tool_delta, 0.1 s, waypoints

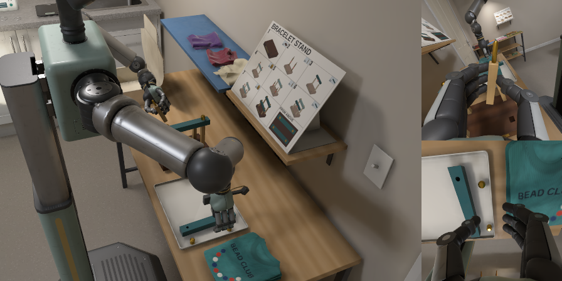R 62 1011 866, 0 100 0, 38 0 -92, 40, tips 0 -30 145, 23 28 147, 0 28 146, -23 28 147. L -182 892 1342, 33 7 -94, -87 41 -28, 10, tips 0 15 144, 23 -13 146, 0 -13 146, -23 -13 146. Base. Camera 1113, 2 61 79, 100 -3 0

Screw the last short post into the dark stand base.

R500500500500500501499t500500500i500500500m500500500r500500500 L495503501502500494490t500478490i500512495m500512495r500511495 B500500500
